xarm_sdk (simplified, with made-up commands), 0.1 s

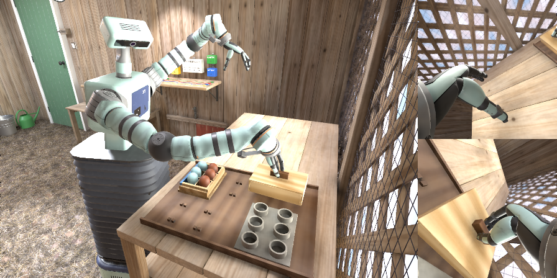R 708 -265 101, 32 -11 -94, 30 95 -1, 12, tips 13 25 104, 18 50 105, 3 50 106. L 545 110 387, 0 0 -100, -100 0 0, 81, tips 13 10 103, 18 -89 104, 3 -90 105. Base. Camera 580 -972 550, -14 90 -42, 99 14 -2
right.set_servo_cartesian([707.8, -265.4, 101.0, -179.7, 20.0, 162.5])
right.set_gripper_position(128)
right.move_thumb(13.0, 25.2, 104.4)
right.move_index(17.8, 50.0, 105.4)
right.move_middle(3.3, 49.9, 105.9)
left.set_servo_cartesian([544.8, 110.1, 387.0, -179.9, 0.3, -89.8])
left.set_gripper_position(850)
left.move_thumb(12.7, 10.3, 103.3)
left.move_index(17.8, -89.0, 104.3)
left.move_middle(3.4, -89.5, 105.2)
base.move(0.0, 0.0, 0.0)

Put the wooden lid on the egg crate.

right.set_servo_cartesian([685.6, -262.7, 140.7, -179.4, 20.0, 150.7])
right.set_gripper_position(0)
right.move_thumb(13.1, 32.4, 102.4)
right.move_index(17.6, 45.9, 104.0)
right.move_middle(3.5, 46.8, 104.7)
left.set_servo_cartesian([544.1, 110.1, 387.3, -179.9, 0.3, -89.8])
base.move(-0.1, 0.0, 0.0)
